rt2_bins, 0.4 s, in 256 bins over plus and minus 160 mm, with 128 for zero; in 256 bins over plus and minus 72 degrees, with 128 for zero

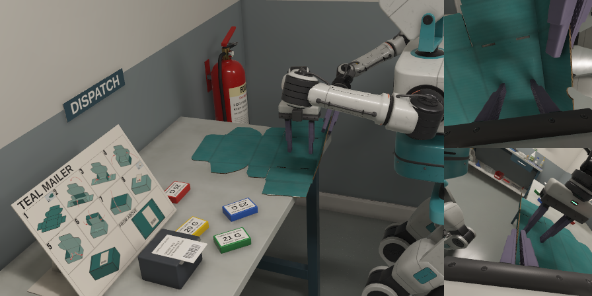R 382 -67 857, -1 91 -42, 93 17 34, 9. L 449 18 815, 0 0 -100, -99 -12 0, 59. Base. Camera -100 1562 1698, 43 -78 -47, -89 -44 -9

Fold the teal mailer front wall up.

0 137 132 128 118 157 126 255 128 128 128 128 128 128 135 128 128 128
